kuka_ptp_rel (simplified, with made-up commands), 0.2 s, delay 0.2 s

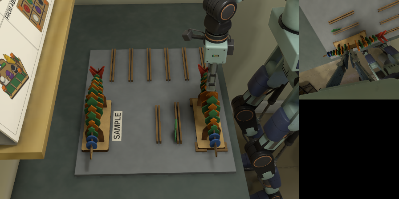R joints -51 23 -20 109 10 51 36, 400 255 216, -2 0 -100, -19 -98 1, 8. Torso joints 403. Base. Camera 672 1150 1097, -6 -69 -72, -99 10 -1

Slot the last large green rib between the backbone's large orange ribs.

PTP_REL {A1 -0.25, A2 2.10, A3 -1.36, A4 -2.33, A5 1.69, A6 0.70, A7 6.81}
GRIP(9.0)
